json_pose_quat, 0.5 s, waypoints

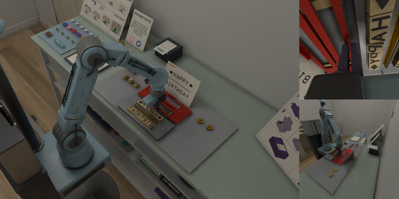R 464 -130 37, 0 0 -100, -100 0 0, 4. Camera -190 -774 1087, 46 49 -74, 73 -68 0
{"arm": {"position": [0.464, -0.130, 0.037], "rotation": [0.002, -0.709, 0.705, -0.001], "gripper": 0.004}}

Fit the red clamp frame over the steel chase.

{"arm": {"position": [0.464, -0.129, 0.049], "gripper": 0.000}}
